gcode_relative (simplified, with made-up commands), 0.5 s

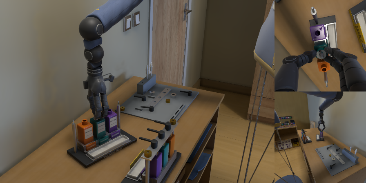R 811 -131 161, 0 0 -100, -46 89 0, 21, tips 0 -22 176, 15 22 177, -15 22 178. Base. Camera 705 1090 841, -5 -90 -43, -100 5 1

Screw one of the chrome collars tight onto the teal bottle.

G91 G1 X-3.1 Y1.0 Z0.3 A-0.2 B0.6 C-51.7 S6.2
